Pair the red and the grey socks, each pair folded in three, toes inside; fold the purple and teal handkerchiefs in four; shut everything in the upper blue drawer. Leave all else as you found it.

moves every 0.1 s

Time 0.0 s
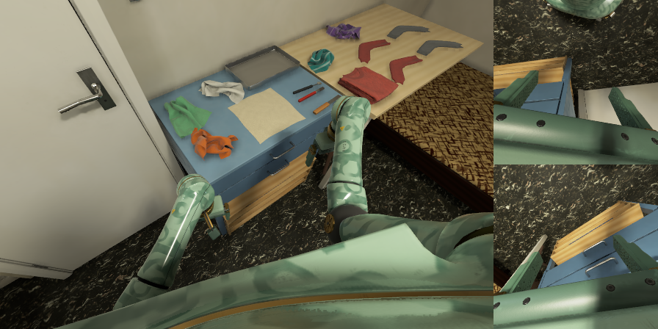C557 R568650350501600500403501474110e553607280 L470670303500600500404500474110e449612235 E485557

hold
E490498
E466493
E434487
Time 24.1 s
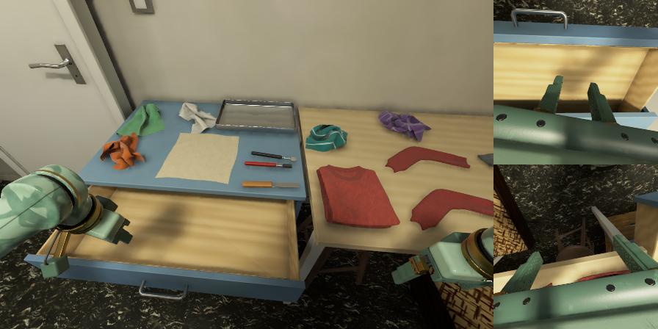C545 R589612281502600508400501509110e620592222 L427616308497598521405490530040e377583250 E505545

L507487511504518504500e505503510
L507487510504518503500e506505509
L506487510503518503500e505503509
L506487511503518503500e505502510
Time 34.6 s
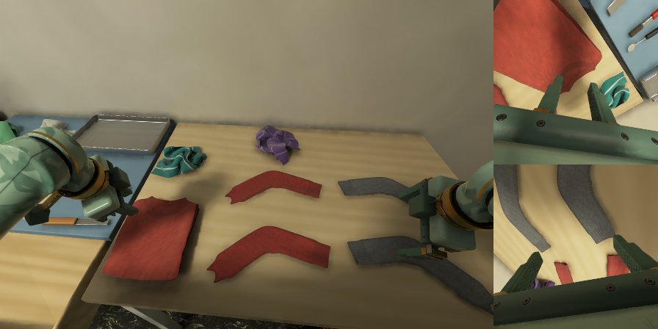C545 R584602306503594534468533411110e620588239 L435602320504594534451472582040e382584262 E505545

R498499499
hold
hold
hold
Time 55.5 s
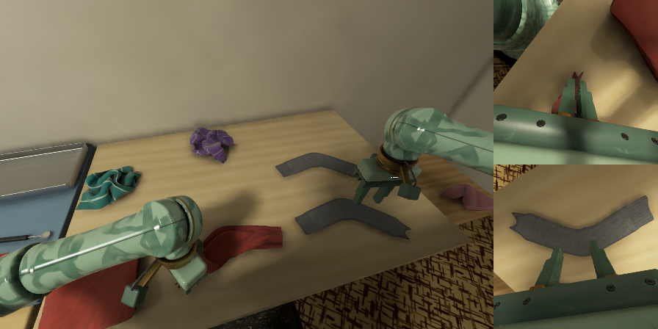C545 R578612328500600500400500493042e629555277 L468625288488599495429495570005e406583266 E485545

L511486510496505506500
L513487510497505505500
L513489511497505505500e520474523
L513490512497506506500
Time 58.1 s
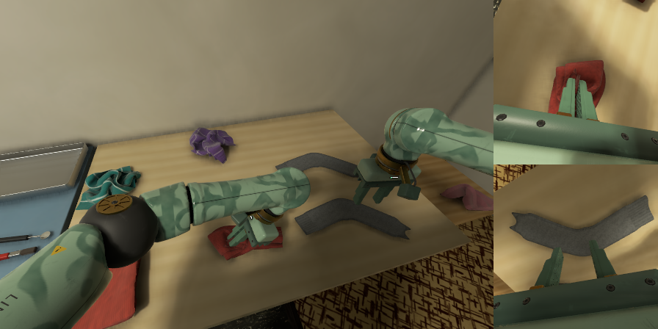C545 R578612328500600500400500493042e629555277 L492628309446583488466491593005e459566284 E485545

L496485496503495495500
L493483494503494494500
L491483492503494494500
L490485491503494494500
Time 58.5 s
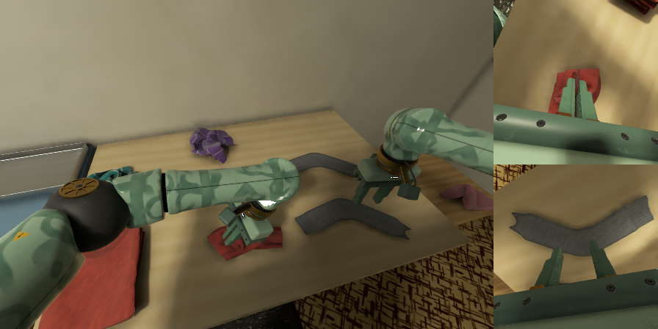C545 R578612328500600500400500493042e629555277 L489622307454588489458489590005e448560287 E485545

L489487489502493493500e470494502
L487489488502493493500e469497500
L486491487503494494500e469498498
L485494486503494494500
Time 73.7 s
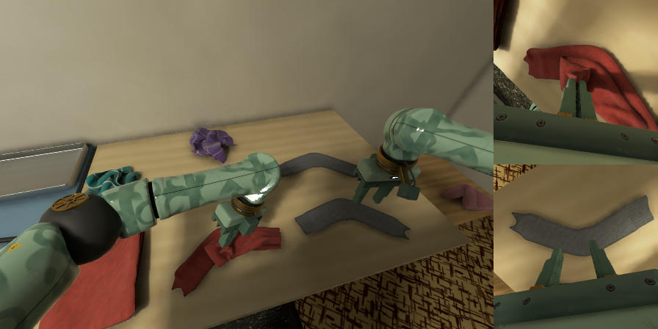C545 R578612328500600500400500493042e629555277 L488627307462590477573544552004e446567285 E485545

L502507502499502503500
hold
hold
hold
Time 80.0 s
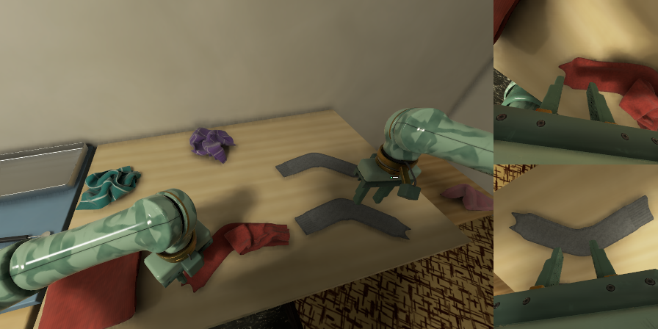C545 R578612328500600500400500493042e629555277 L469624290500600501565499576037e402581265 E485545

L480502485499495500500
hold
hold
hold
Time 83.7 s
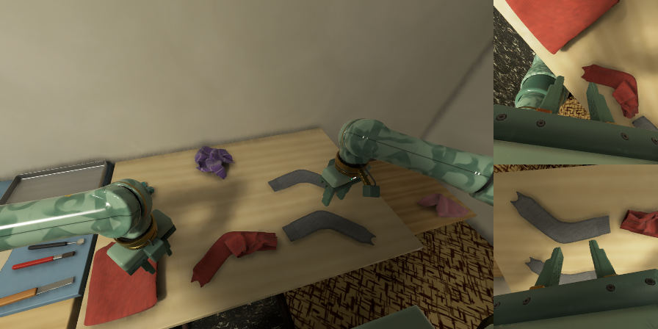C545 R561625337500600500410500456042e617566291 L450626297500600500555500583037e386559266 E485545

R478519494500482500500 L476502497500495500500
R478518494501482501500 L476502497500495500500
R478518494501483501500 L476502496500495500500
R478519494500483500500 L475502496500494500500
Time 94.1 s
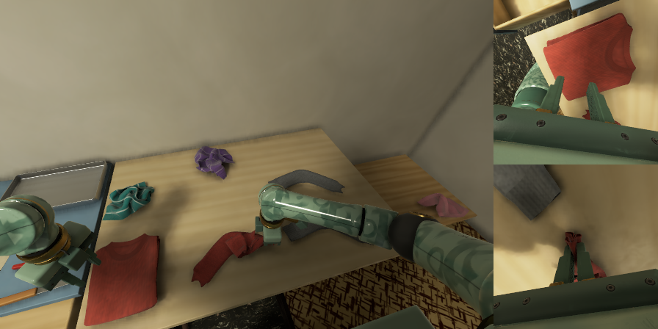C545 R518665328499600500501500400007e582595296 L411630292500600500528500596037e369555237 E485545

R489473501
R488473501
R488474501
R485473499
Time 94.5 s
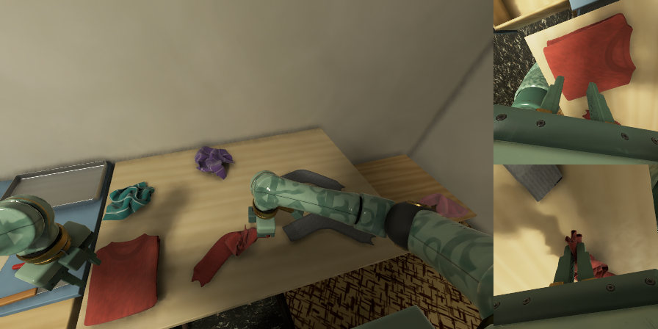C545 R513653329499600500501500400007e580592300 L411630292500600500528500596037e369555237 E485545

R482471496
R480470496
R480470496
R480471496
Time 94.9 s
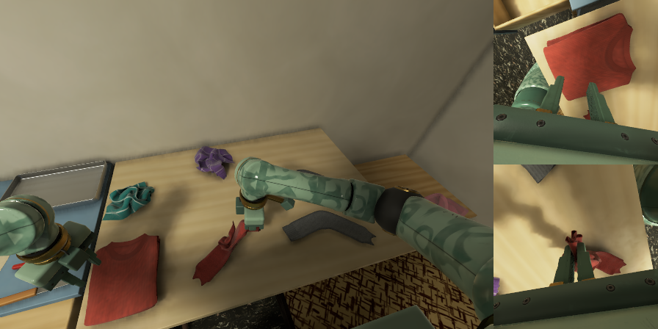C545 R505640327499600500501500400007e574588306 L411630292500600500528500596037e369555237 E485545

R480471496e481488512
R480471496e481487512
R480470496e481484513
R481470496e481482513
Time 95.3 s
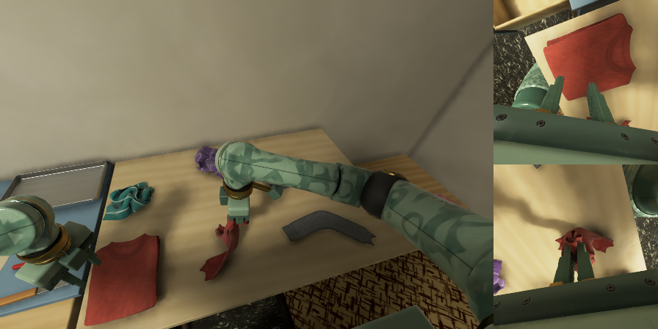C545 R496628325499600500501500400007e567581311 L411630292500600500528500596037e369555237 E485545

R481470496500500499500e481480512
R483471494e482479512
R485471492e485479511
R486470492
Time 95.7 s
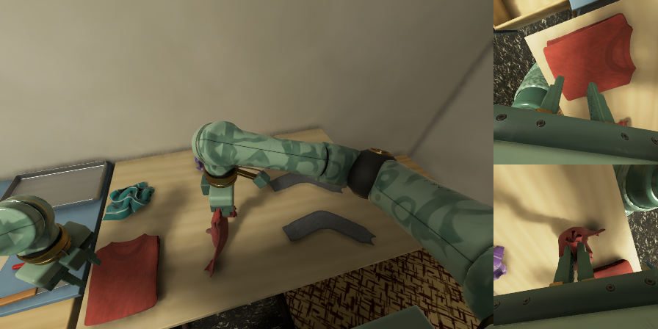C545 R488614323500600500501500400007e559572316 L411630292500600500528500596037e369555237 E485545

R486470492
R486470491
R486470491
R486471492
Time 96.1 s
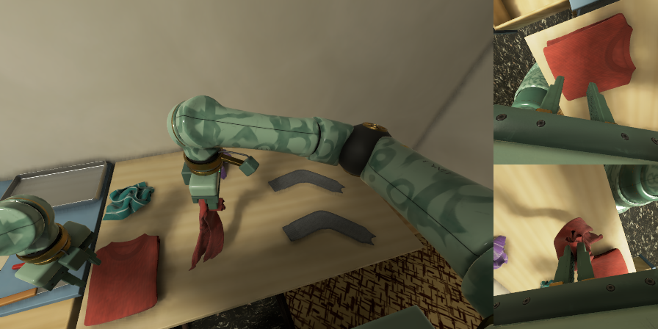C545 R482601319500600500501500400007e553561320 L411630292500600500528500596037e369555237 E485545

R486471492e484478503
R486470492
R487472492
R492483495
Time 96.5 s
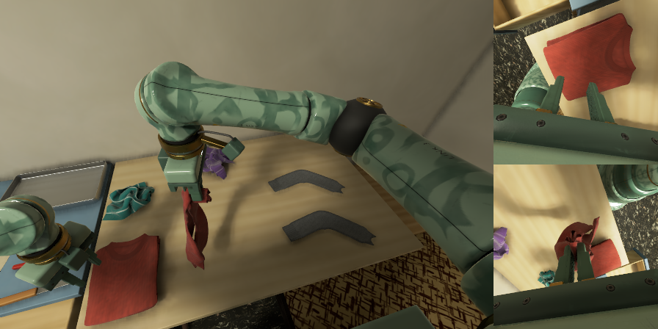C545 R476589316500600500501500400007e546550321 L411630292500600500528500596037e369555237 E485545

R497494498
hold
hold
hold
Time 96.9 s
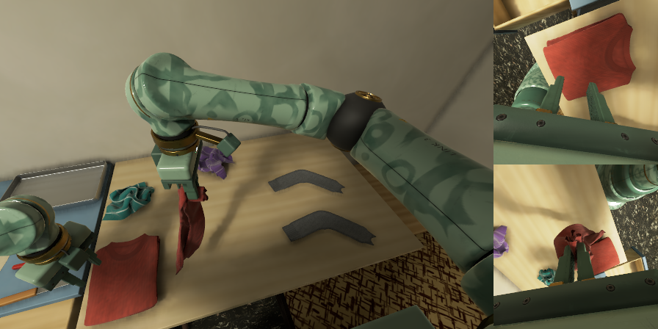C545 R475587315500600500501500400007e545549321 L411630292500600500528500596037e369555237 E485545

hold
hold
hold
hold
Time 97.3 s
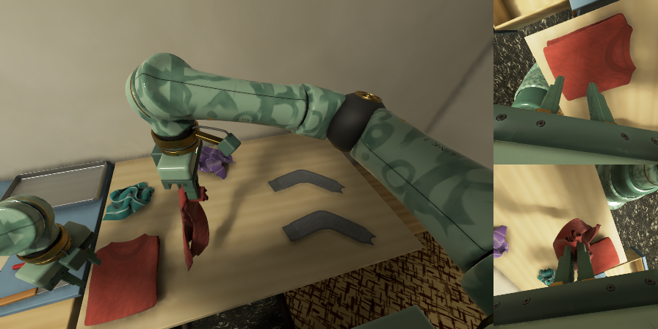C545 R475588316500600500501500400007e545549321 L411630292500600500528500596037e369555237 E485545

hold
hold
hold
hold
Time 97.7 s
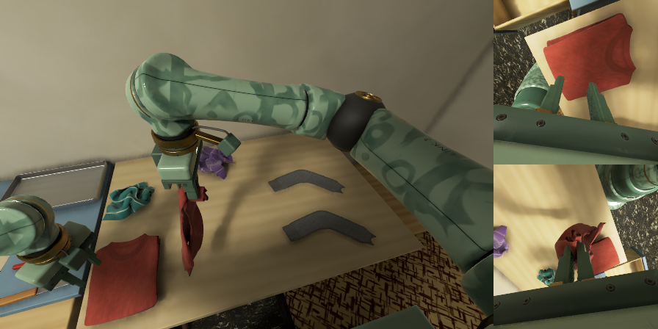C545 R475588316500600500501500400007e545549321 L411630292500600500528500596037e369555237 E485545

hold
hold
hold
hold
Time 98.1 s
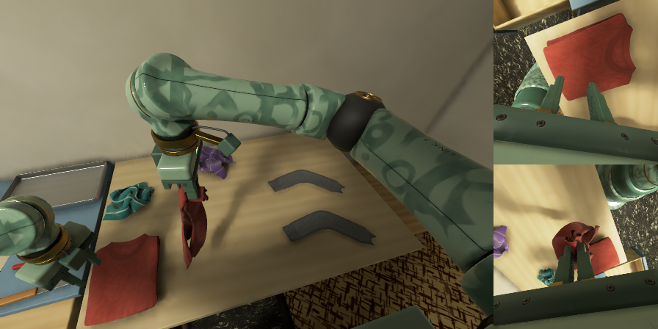C545 R475588316500600500501500400007e545549321 L411630292500600500528500596037e369555237 E485545

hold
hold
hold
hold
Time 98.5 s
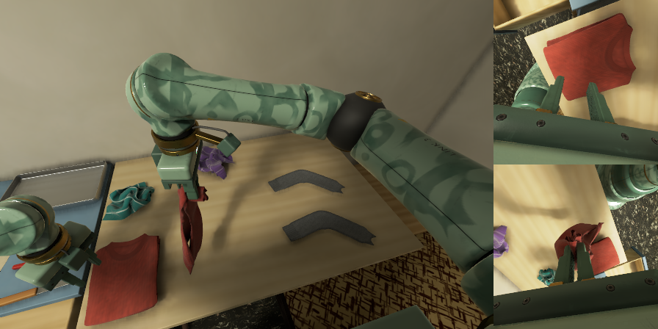C545 R475588316500600500501500400007e545549321 L411630292500600500528500596037e369555237 E485545

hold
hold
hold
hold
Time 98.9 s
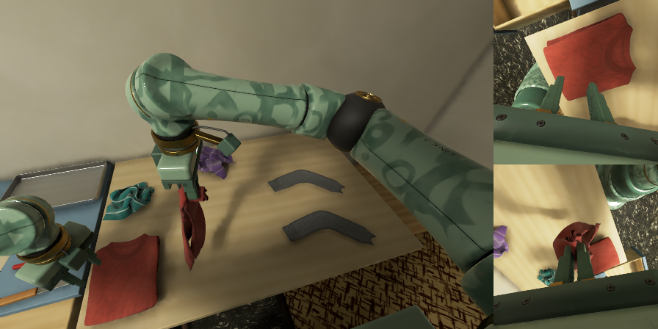C545 R475588316500600500501500400007e545549321 L411630292500600500528500596037e369555237 E485545

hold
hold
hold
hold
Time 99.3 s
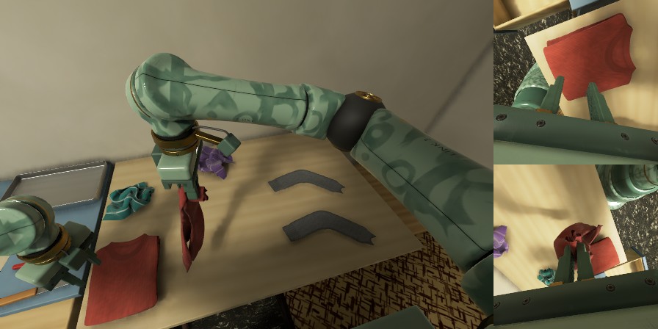C545 R475588316500600500501500400007e545549321 L411630292500600500528500596037e369555237 E485545

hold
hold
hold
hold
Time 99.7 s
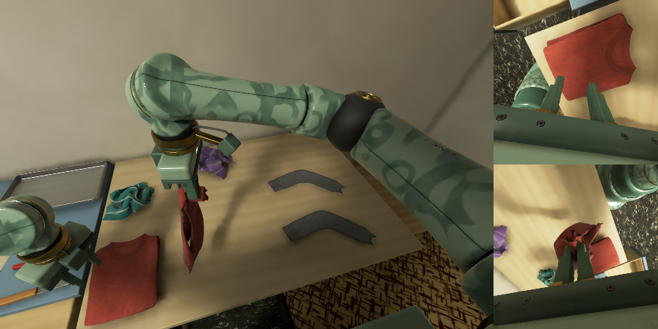C545 R475588316500600500501500400007e545549321 L411630292500600500528500596037e369555237 E485545

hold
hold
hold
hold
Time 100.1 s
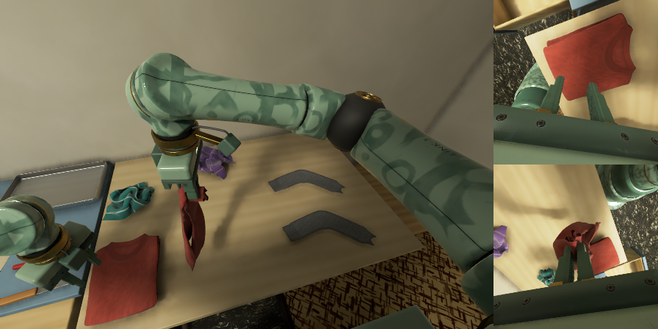C545 R475588316500600500501500400007e545549321 L411630292500600500528500596037e369555237 E485545

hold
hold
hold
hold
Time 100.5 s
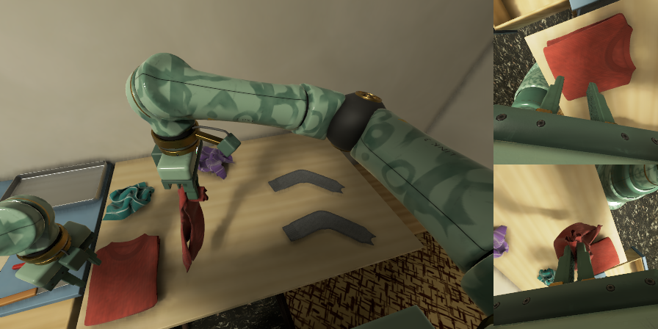C545 R475588316500600500501500400007e545549321 L411630292500600500528500596037e369555237 E485545

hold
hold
R494504501
R487508503
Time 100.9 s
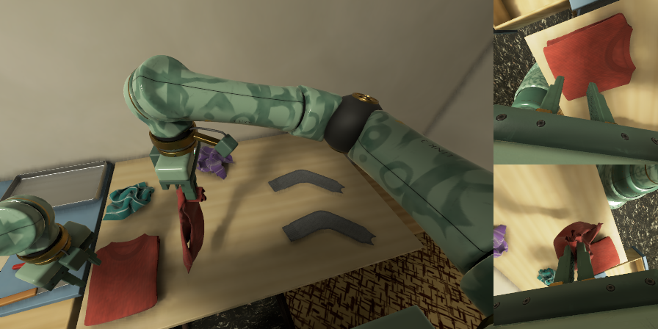C545 R473589316500600500501500400007e544550321 L411630292500600500528500596037e369555237 E485545

R483509503
R483509503
R484509503
R487509503e487512494
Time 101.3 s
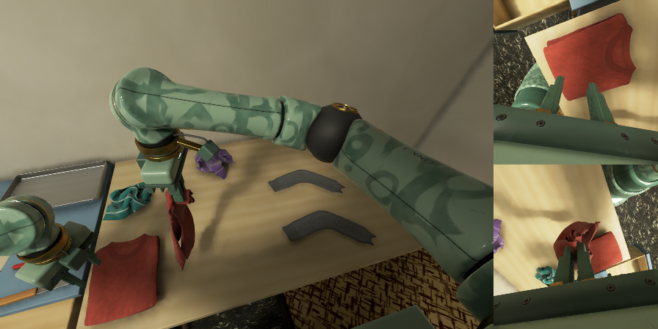C545 R466593318501600500501500400007e537553319 L411630292500600500528500596037e369555237 E485545

R496512503
R507515503
R513516504
R514516504
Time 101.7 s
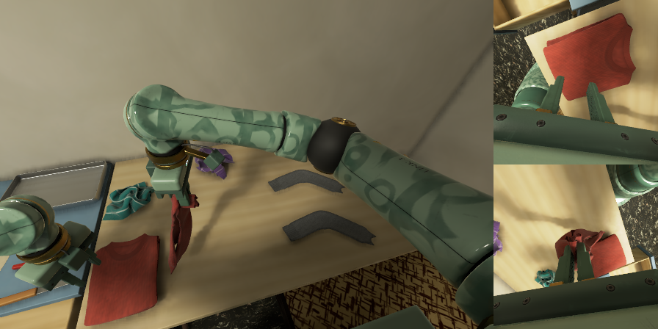C545 R468600319500600500501500400007e538559318 L411630292500600500528500596037e369555237 E485545

R513516504
R513517504
R514518505
R516519505
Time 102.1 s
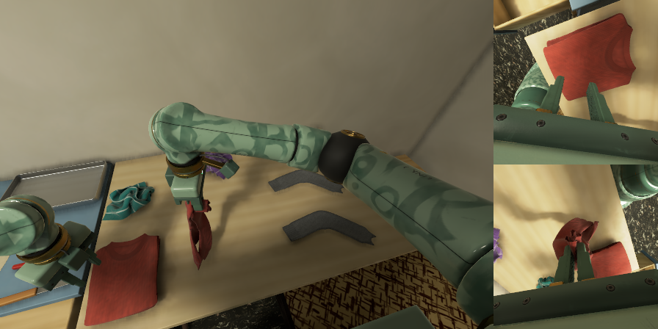C545 R475608322500600500501500400007e545565318 L411630292500600500528500596037e369555237 E485545

R516520505e516519496
R516519505e515519495
R516520506
R516520506
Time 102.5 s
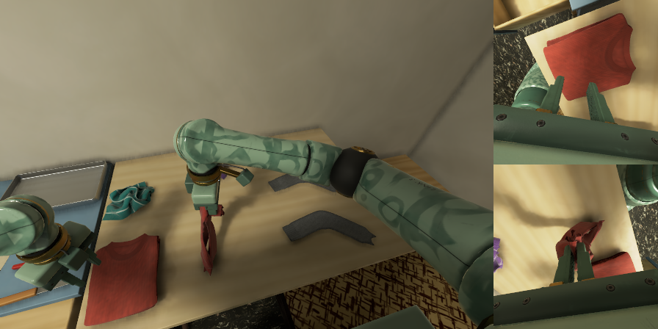C545 R482617324500600500501500400007e551572316 L411630292500600500528500596037e369555237 E485545

R516520505
R516519505
R516519505
R517520506
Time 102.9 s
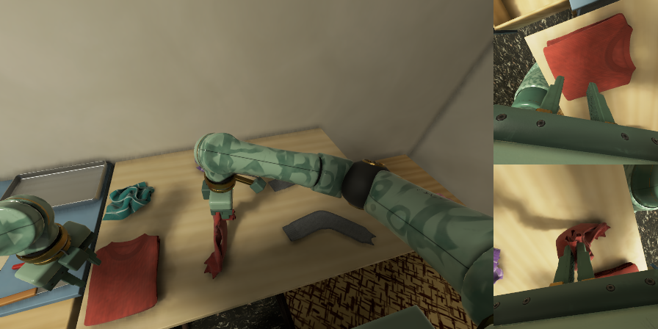C545 R489625327500600500501500400007e558578313 L411630292500600500528500596037e369555237 E485545

R516520506
R516520505
R516519505
R516520506e513513490
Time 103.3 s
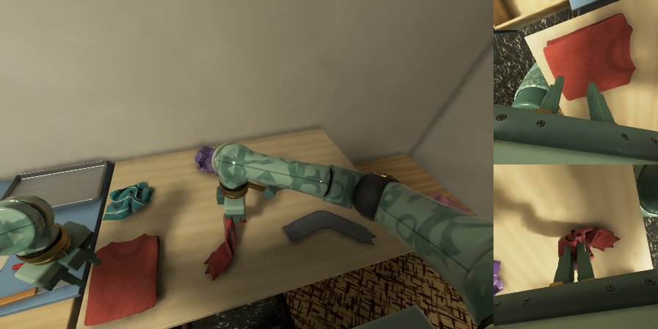C545 R496634329500600500501500400007e564583310 L411630292500600500528500596037e369555237 E485545

R517521506e513514489
R518523505
R517523505
R517524505
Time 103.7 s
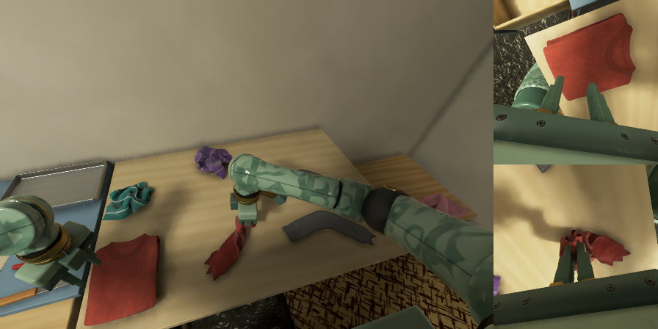C545 R503645332501600500501500400007e570589306 L411630292500600500528500596037e369555237 E485545

R517523505
R518523506
R518523506
R517523505
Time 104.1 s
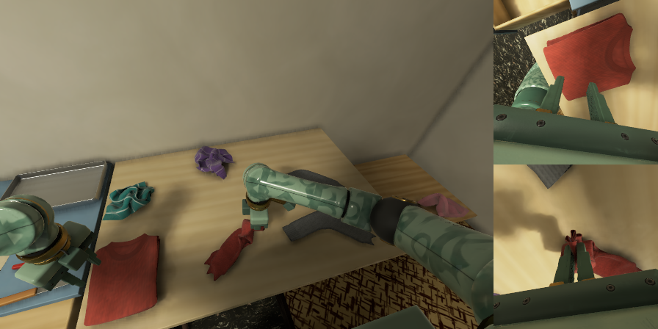C545 R511655334501600500501500400007e574592302 L411630292500600500528500596037e369555237 E485545

R515520504
R512517503
R510514502
R510514502
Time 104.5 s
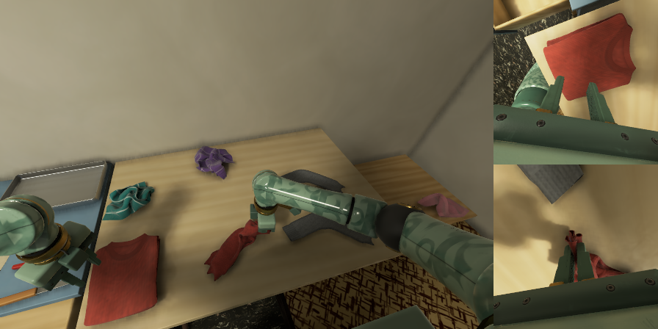C545 R516663336501600500501500400007e577594299 L411630292500600500528500596037e369555237 E485545

R510515502
R510514502
R507508501
hold
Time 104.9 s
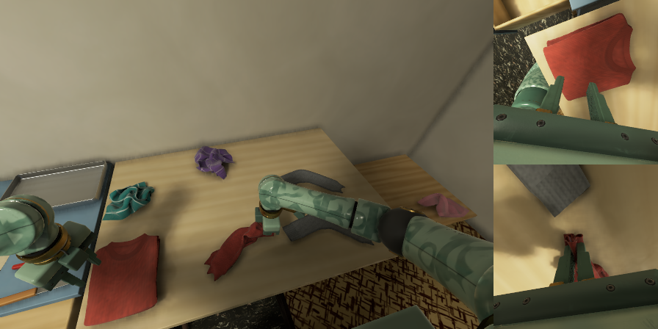C545 R520668336501600500501500400007e578595298 L411630292500600500528500596037e369555237 E485545

hold
hold
R500500500500500501500 L512504503500492500503
L524508506500484500507
R500500500 L529509508500482500500
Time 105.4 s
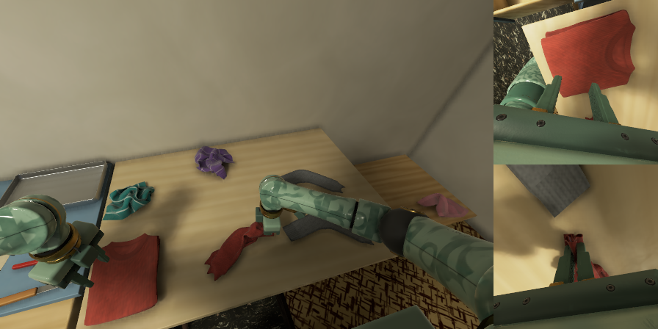C545 R520668337500600500501500400007e578595298 L416632293500600500516500599044e371557241 E485545

L529509508500483500504
L528510507500483500500
L528509507500482500503
L528508507500482500500
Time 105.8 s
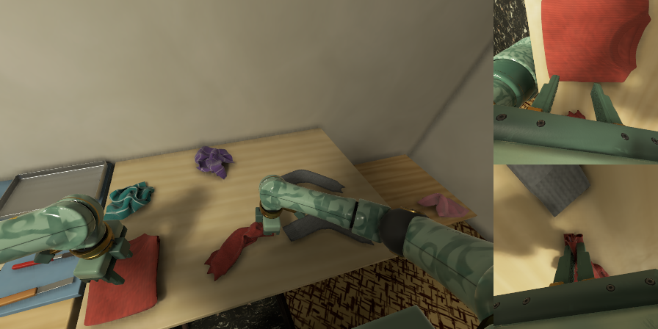C545 R520668336500600500501500400007e578595298 L429636297501600500489500599051e376561251 E485545

L528509508500482501504
L528510508500482501500
L528509507500482500504
L528509507500483500500
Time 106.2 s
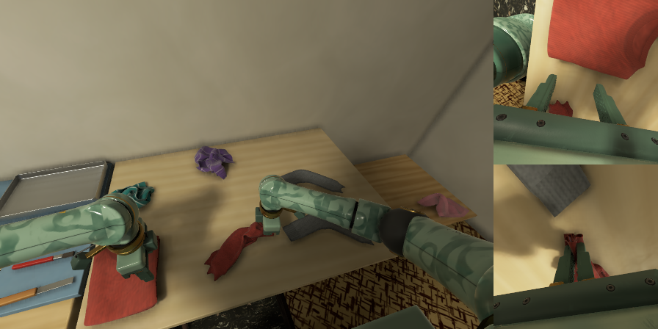C545 R519668336500600500501500400007e578595297 L441640300500600499462501593058e384565261 E485545

L528509507501483500504
L528508507501482500500
L528510508500483500500
L531516508500485500500
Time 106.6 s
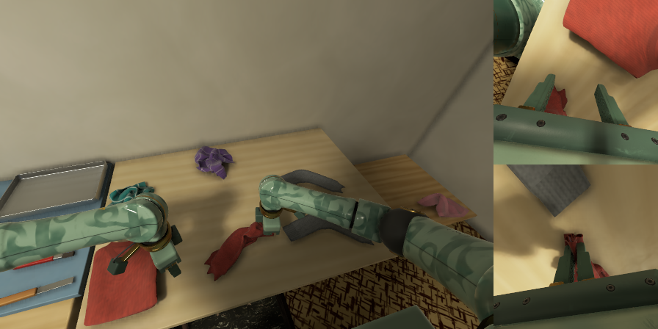C545 R519668337500600500501500400007e578595298 L454645304500600499439500579062e394569269 E485545

L535523509500488500500
L537525510501489500500
L537525509501489499500
L537525509501489499500
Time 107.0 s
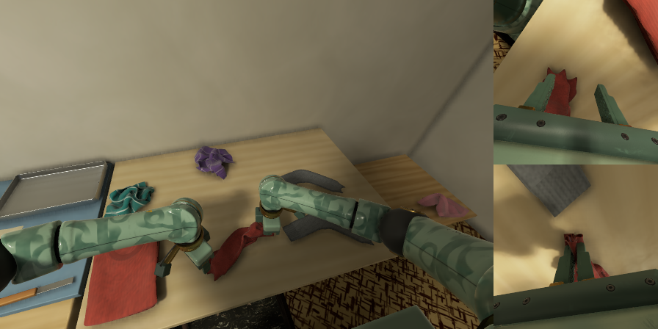C545 R519668336500600500501500400007e578595297 L469656308500600499426501567062e409578275 E485545

L534524509501490500500
L521519506501494500500
L507513502
L500511500
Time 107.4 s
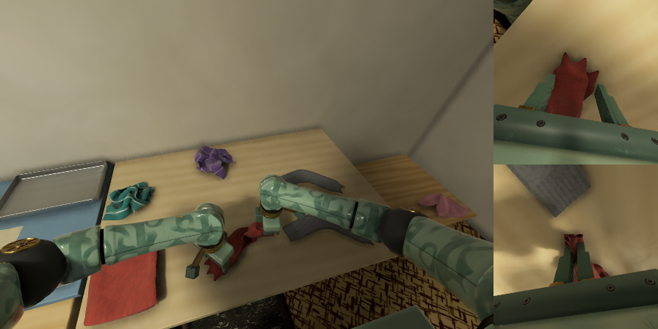C545 R519668336500600500501500400007e578595297 L479664310500600499419500559062e421583276 E485545

L499511499
L500510500
L500510500
hold
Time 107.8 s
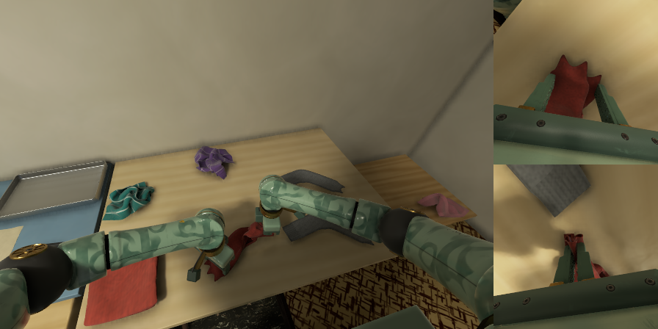C545 R519668336500600500501500400007e578595297 L479669310500600499420501559062e422586275 E485545

hold
hold
hold
L497502498500498500497
L494502497500496500496
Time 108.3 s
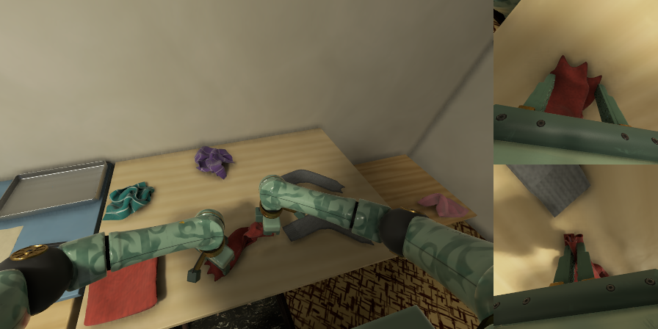C545 R519668337500600500501500400007e578595298 L479669310501600500419501559063e422586275 E485545

L493501496500496500500
L493501496500496500500
L493502496500496501497
L493502496499496501496
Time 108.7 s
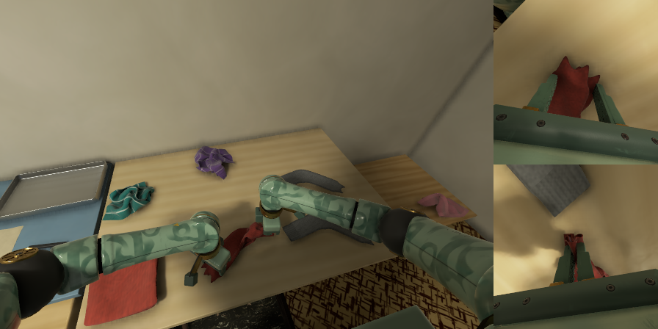C545 R519668336500600500501500400007e578595298 L476669309500600500415500553056e419586274 E485545

L493501495499496500500
L493502495500496500500
L493502496500496500500
L492501496500496501496
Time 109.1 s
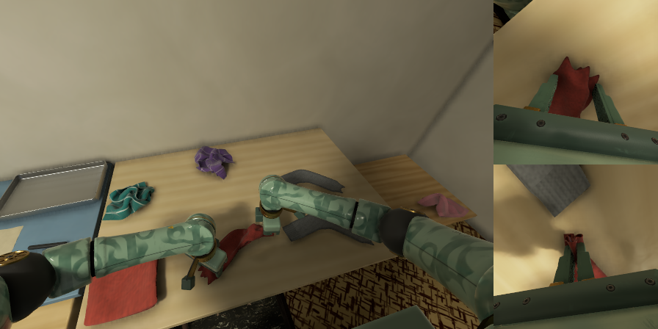C545 R519668337500600500501500400007e578595298 L474669307501600500412501548055e416586273 E485545

L493502496500496501500
L493502496499496500500
L492502495499496500497
L493502496500496501500
